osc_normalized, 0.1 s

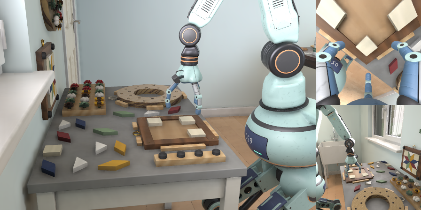R 264 -90 74, 0 1 -100, 19 -98 -1, 120, tips 0 -68 147, 59 34 147, -59 34 147. Base. Camera 667 945 443, -26 -91 -32, -96 27 1

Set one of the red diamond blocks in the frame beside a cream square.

[-0.002, -0.024, 0.000, 0.010, 0.005, 0.024, -0.44, 0.000, 0.000, 0.000, -0.009, -0.006, 0.000, 0.009, -0.005, 0.000, 0.000, 0.000, 0.000]
